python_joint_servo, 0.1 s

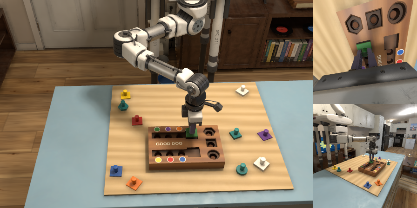R joints 57 95 -87 107 96 -91 -40, 722 -30 93, 0 0 -100, 100 0 0, 17. Torso joints 611. Base. Camera 1589 -194 1093, -71 2 -71, 3 100 0
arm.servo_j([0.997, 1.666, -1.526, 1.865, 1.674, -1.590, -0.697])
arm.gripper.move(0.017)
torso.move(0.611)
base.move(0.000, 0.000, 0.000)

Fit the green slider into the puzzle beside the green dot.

arm.servo_j([0.999, 1.658, -1.533, 1.866, 1.665, -1.586, -0.698])
arm.gripper.move(0.007)
